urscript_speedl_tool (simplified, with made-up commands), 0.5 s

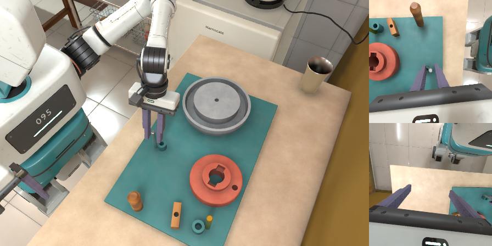R -347 614 156, 0 100 0, 55 0 84, 128. L -92 753 440, -8 97 -25, -95 0 31, 27. Camera 1837, 0 84 54, 100 0 0

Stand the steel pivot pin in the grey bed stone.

right: speedl(in_tool([0.000, 0.000, 0.000, 0.00, 0.00, 0.00]), a=5)
right: rq_move(0)
left: speedl(in_tool([0.004, 0.001, -0.015, 0.00, 0.00, 0.00]), a=5)
left: rq_move(255)
